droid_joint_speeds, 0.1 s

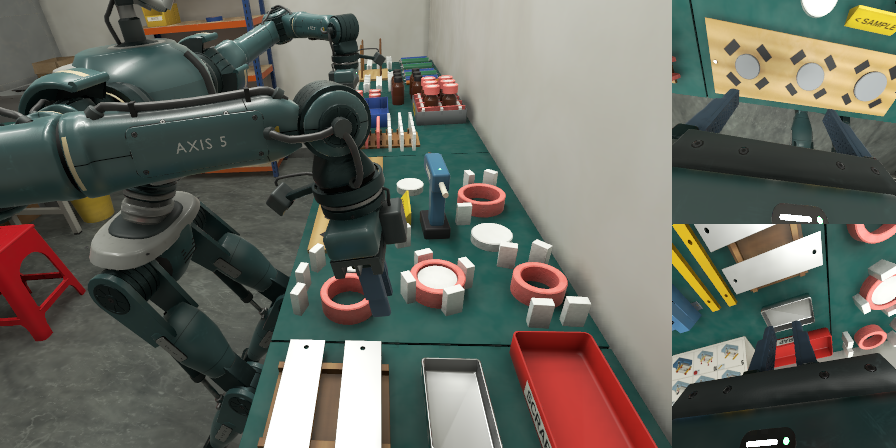R joints 119 64 -116 93 97 -79 27, 507 -387 206, 20 -1 -98, 0 100 -1, 22. L joints 130 70 -122 121 -76 88 -133, 373 309 207, 2 -2 -100, 1 -100 2, 110. Torso joints 371. Base. Camera 539 -722 513, -19 83 -52, 98 17 -8

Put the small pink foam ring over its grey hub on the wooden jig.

[0.00, -0.01, 0.00, 0.00, 0.00, 0.00, 0.00, 0.80, 0.00, 0.00, 0.00, -0.01, 0.00, 0.00, -0.01, 0.00, 0.000, 0.080, 0.161, 0.05]
